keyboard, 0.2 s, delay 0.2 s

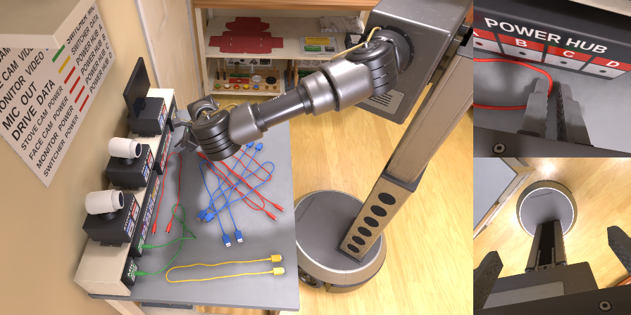R 344 412 1037, 0 100 0, 60 0 80, 110. L -233 892 768, -65 76 4, 6 0 100, 11. Base. Camera 924, -1 78 63, 100 1 0

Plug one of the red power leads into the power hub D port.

L> a2 f5
